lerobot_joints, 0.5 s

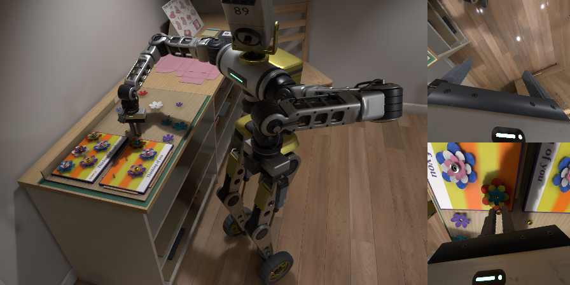R joints 83 64 -103 101 -97 72 -20, 422 -331 75, 0 0 -100, 84 -54 0, 14. L joints 12 115 0 108 117 -95 16, 323 429 349, 0 0 -100, 0 100 0, 110. Torso joints 465. Base. Camera 690 855 949, -37 -68 -63, -86 51 -4
{"right_j1.pos": 82.9, "right_j2.pos": 64.4, "right_j3.pos": -102.9, "right_j4.pos": 100.7, "right_j5.pos": -96.8, "right_j6.pos": 71.7, "right_j7.pos": -19.6, "right_grip.pos": 13, "left_j1.pos": 12.2, "left_j2.pos": 115.0, "left_j3.pos": 0.4, "left_j4.pos": 107.8, "left_j5.pos": 117.4, "left_j6.pos": -94.5, "left_j7.pos": 16.4, "left_grip.pos": 100, "t1.pos": 464.8, "forward.pos": 0.0, "left.pos": 0.0, "turn_left.pos": 0.0}

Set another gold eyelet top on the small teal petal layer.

{"right_j1.pos": 82.6, "right_j2.pos": 62.0, "right_j3.pos": -102.5, "right_j4.pos": 99.4, "right_j5.pos": -96.8, "right_j6.pos": 71.8, "right_j7.pos": -18.5, "right_grip.pos": 0, "left_j1.pos": 12.1, "left_j2.pos": 115.0, "left_j3.pos": 0.4, "left_j4.pos": 107.8, "left_j5.pos": 117.4, "left_j6.pos": -94.5, "left_j7.pos": 16.4, "left_grip.pos": 100, "t1.pos": 464.9, "forward.pos": -0.1, "left.pos": 0.0, "turn_left.pos": 0.0}
